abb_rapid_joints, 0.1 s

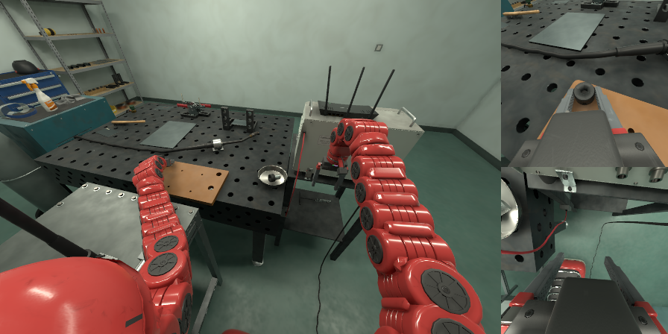R joints 19 34 -13 2 6 -37 9, 718 -158 107, 0 0 -100, 0 -100 0, 80. L joints 20 22 15 8 31 -16 -23, 746 649 44, 72 39 -57, 47 -88 0, 39. Torso joints 606. Camera 167 23 631, 73 19 -66, 26 -97 0
T_ROB_R: MoveAbsJ [18.8,34.4,-13.0,2.0,6.2,-36.5,8.6], vmax, fine, tool0;
T_ROB_R: g_MoveTo 80.0;
T_ROB_L: MoveAbsJ [19.9,22.3,14.9,7.9,30.5,-16.2,-22.9], vmax, fine, tool0;
T_ROB_L: g_MoveTo 39.4;
Set_torso [605.8];

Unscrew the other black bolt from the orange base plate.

T_ROB_R: MoveAbsJ [17.4,34.6,-12.2,1.5,6.1,-36.1,8.2], vmax, fine, tool0;
T_ROB_L: MoveAbsJ [1.7,27.3,21.4,0.1,4.2,-9.7,1.7], vmax, fine, tool0;
T_ROB_L: g_MoveTo 30.1;
